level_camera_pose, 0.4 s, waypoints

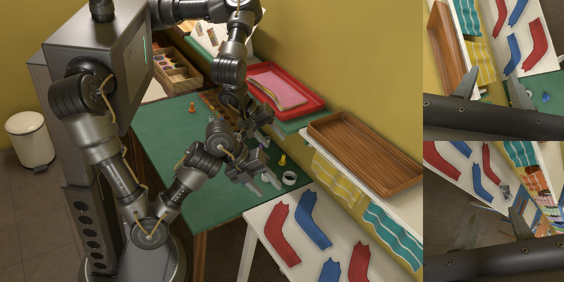R 188 705 623, 68 72 -14, 70 -69 -15, 50. L 231 704 828, 68 72 -15, -71 69 15, 51. Base. Camera 1155, 3 66 75, 100 -5 0
R547676406568572486570431485050 L558676457568572485429569515051 B500500500

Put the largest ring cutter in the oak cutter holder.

R547700406 L558700457
